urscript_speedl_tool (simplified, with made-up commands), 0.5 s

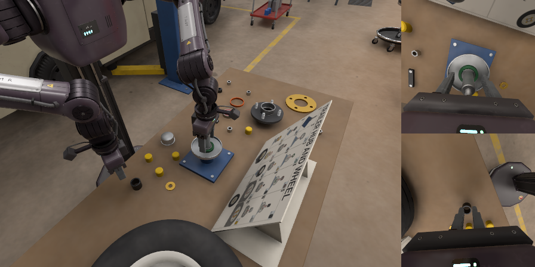R -271 568 403, 1 100 0, -55 0 84, 19. L 1 563 521, 0 100 0, -39 0 -92, 64. Base. Camera 664, -3 71 71, 100 4 0

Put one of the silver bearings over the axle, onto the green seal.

right: speedl(in_tool([0.000, 0.000, 0.000, 0.00, 0.00, 0.00]), a=5)
right: rq_move(212)
left: speedl(in_tool([-0.005, -0.115, -0.167, 0.00, 0.00, 0.00]), a=5)
left: rq_move(98)
set_base([0.000, 0.000, 0.000])
